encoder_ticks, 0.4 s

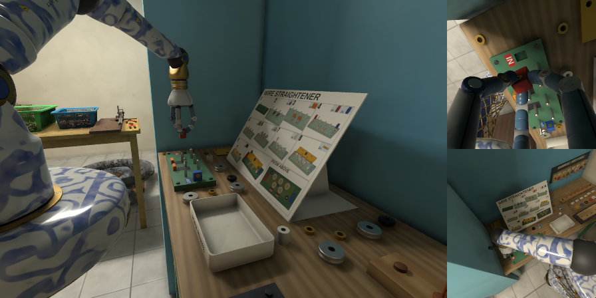R joints -75 49 -38 77 31 64 86, 398 442 114, 1 0 -100, 61 -79 0, 17, tips 0 -15 146, 15 9 146, -15 9 147. Torso joints 535. Base. Camera 281 -360 280, 32 90 -29, 94 -33 1
1194,2601,1617,2927,2397,2775,3025,17,0,-15,146,15,9,146,-15,9,147,535,0,0,2048

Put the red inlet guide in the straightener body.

1185,2620,1610,2928,2415,2762,3097,3,0,-3,140,1,1,138,1,-3,137,536,0,0,2048
